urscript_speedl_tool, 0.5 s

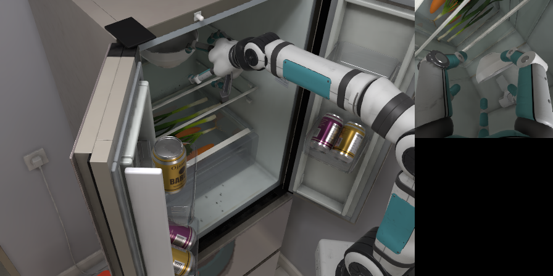R 0 674 946, -50 58 64, -35 -82 46, 106, tips 0 -61 147, 58 -19 147, 36 49 147, -36 49 147, -58 -19 147. Camera 2224, 0 72 70, 100 0 0

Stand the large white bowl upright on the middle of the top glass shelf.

speedl(in_tool([-0.001, -0.013, -0.019, 0.01, -0.01, -0.01]), a=5)
rq_move(83)
set_thumb([0.000, 0.000, 0.000])
set_index([0.000, 0.000, 0.000])
set_middle([0.000, 0.000, 0.000])
set_ring([0.000, 0.000, 0.000])
set_little([0.000, 0.000, 0.000])
